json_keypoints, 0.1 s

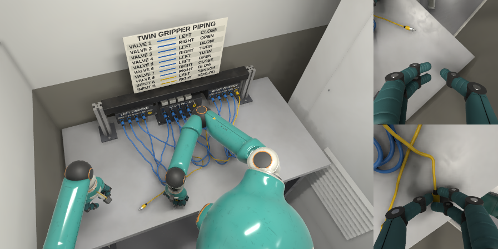R 318 -30 17, 0 0 -100, -98 -20 0, 0, tips 0 -13 144, 12 11 145, -12 -2 135. L 503 176 202, 1 0 -100, 0 100 0, 15, tips 0 17 146, 12 -16 146, -12 -15 147. Base. Camera 86 278 1128, 31 -49 -82, -83 -56 2
{"right": {"points": [318.4, -30.7, 136.9, 328.0, -28.1, 16.8, 308.0, -32.3, 16.9], "thumb": [0.0, -13.0, 144.2], "index": [11.5, 10.8, 145.2], "middle": [-11.5, -1.7, 135.0]}, "left": {"points": [502.1, 175.5, 321.6, 503.0, 193.6, 201.7, 503.1, 158.4, 201.6], "thumb": [0.0, 16.7, 145.9], "index": [11.5, -16.0, 146.3], "middle": [-11.5, -15.3, 146.7]}, "base": [0.0, 0.0, 0.000]}

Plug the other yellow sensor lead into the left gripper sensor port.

{"right": {"points": [317.9, -32.6, 128.9, 329.4, -31.8, 8.7, 304.3, -36.9, 9.0], "thumb": [0.0, -10.0, 143.2], "index": [11.5, 10.4, 145.2], "middle": [-11.5, 14.0, 145.6]}, "left": {"points": [502.9, 174.9, 321.8, 503.7, 193.0, 201.9, 503.8, 157.8, 201.8], "thumb": [0.0, 17.5, 145.7], "index": [11.5, -16.7, 146.5], "middle": [-11.5, -15.2, 146.7]}, "base": [-0.1, 0.0, 0.000]}
